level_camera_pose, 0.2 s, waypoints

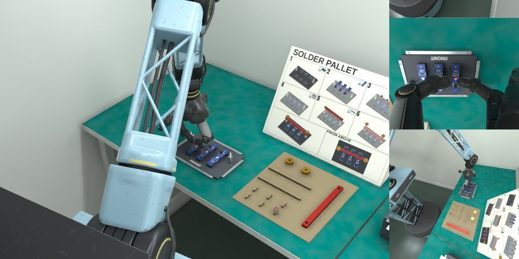R -66 975 1215, 0 100 -1, -70 0 72, 13, tips 0 -19 158, 30 125 157, 0 17 161, -30 125 157. Camera 1022, -4 61 79, 100 6 0
R484744554500600499430500572013t500500500i500500500m500500500r500500500

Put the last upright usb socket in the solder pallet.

R489740547500600499456500590013i500499501
